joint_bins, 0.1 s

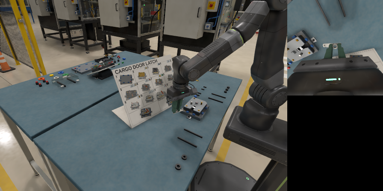R joints -49 30 98 0 51 -110, 391 279 95, 0 1 -100, 37 93 1, 16. Torso joints 487. Base. Camera 141 887 553, 51 -69 -52, -80 -60 2

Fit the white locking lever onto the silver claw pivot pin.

137 122 138 128 125 98 1 128 128 128 128
